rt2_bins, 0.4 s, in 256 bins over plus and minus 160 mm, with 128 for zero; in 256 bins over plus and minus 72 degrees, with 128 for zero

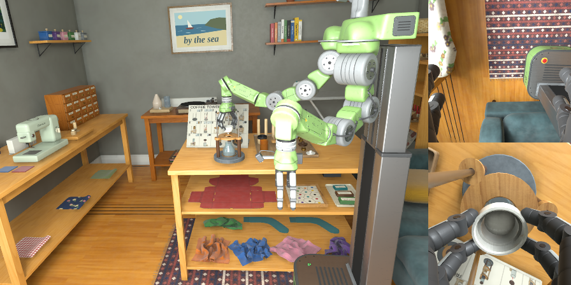R 595 -403 200, 0 0 -100, 84 54 0, 44, tips 19 -30 146, 18 30 146, -18 30 146, -18 -29 146. L 326 476 218, 1 0 -100, 0 -100 0, 126, tips 18 74 147, 18 -74 147, -18 -74 147, -18 74 147. Base. Camera 394 1386 685, 15 -94 -31, -99 -14 -5

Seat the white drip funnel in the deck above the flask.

0 128 127 121 128 128 128 196 128 128 128 128 128 128 128 128 128 128 128 128 128 128 128 128 128 128 0 128 128 128 128 128 128 128 128 128 128 128 128 128 128 128
